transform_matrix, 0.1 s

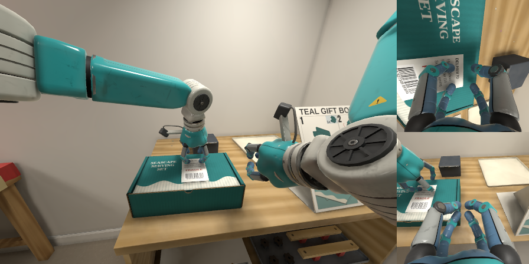R 424 -172 163, 86 0 -50, -36 -69 -62, 14, tips 0 -14 123, 14 0 123, 0 13 123, -14 0 123. L 564 -33 102, 32 -1 -95, 67 71 22, 45, tips 0 29 123, 29 0 123, 0 -29 123, -29 0 123. Base. Camera 168 -9 337, 93 -9 -35, -10 -100 0
right matrix: 0.348 -0.363 0.864 0.424 -0.723 -0.691 0.001 -0.172 0.597 -0.625 -0.504 0.163; gripper: 0.014; thumb: 0.000 -0.014 0.123; index: 0.014 0.000 0.123; middle: 0.000 0.013 0.123; ring: -0.014 0.000 0.123
left matrix: -0.671 0.669 0.319 0.564 0.704 0.710 -0.006 -0.033 -0.231 0.221 -0.948 0.102; gripper: 0.045; thumb: 0.000 0.029 0.123; index: 0.029 0.000 0.123; middle: 0.000 -0.029 0.123; ring: -0.029 0.000 0.123
base: 0.000 0.000 0.000

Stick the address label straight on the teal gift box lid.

right matrix: 0.349 -0.364 0.863 0.425 -0.723 -0.691 0.001 -0.172 0.596 -0.624 -0.505 0.162; thumb: 0.000 -0.013 0.123; ring: -0.014 0.000 0.124
left matrix: -0.671 0.668 0.322 0.557 0.704 0.710 -0.007 -0.032 -0.233 0.222 -0.947 0.097; gripper: 0.047; index: 0.035 0.000 0.125; middle: 0.000 -0.031 0.123; ring: -0.030 0.000 0.124
